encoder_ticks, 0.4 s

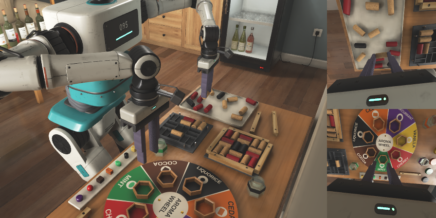R joints 120 64 -116 116 -78 86 -122, 400 -300 167, 0 0 -100, -17 -99 0, 40. L joints 99 59 -111 121 -93 76 61, 379 249 64, 0 0 -100, -3 -100 0, 44. Torso joints 292. Base. Camera 688 -773 668, -38 75 -55, 89 45 -1
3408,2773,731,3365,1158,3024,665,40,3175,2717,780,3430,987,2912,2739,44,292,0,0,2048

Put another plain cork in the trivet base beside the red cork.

3411,2773,733,3364,1161,3027,664,40,3166,2530,809,3467,995,2906,2940,37,290,0,0,2048
